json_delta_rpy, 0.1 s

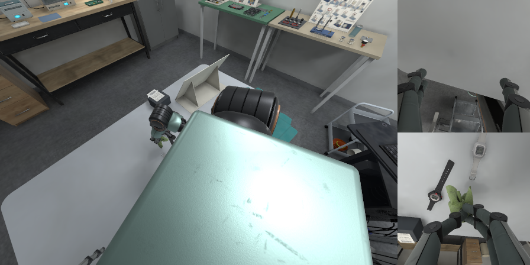R 418 -279 163, 34 0 -94, 0 100 0, 0, tips 0 -1 145, 12 6 145, -12 8 148. L 353 275 134, 0 0 -100, 0 -100 0, 126, tips 0 75 145, 12 -74 147, -12 -74 147. Base. Head -65 59. Camera 81 -62 773, 22 -47 -86, -90 -43 0

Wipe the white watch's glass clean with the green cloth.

{}
